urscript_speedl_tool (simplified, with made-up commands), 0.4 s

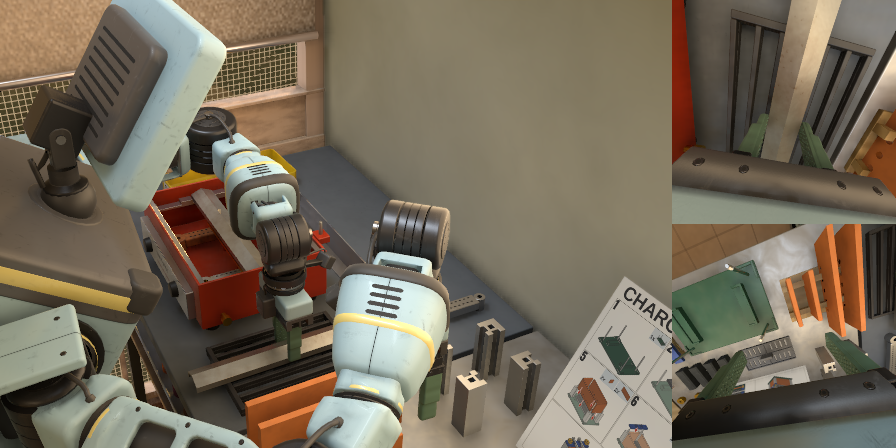R 88 701 777, 0 100 0, -37 0 93, 110. L -77 901 1077, 0 100 0, 45 0 -89, 44. Base. Camera 943, 0 53 85, 100 0 0

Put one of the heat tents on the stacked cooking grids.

right: speedl(in_tool([0.000, 0.000, 0.000, 0.00, 0.00, 0.00]), a=5)
right: rq_move(0)
left: speedl(in_tool([-0.002, 0.000, 0.018, 0.00, 0.00, 0.00]), a=5)
left: rq_move(177)
set_base([0.000, 0.000, 0.000])
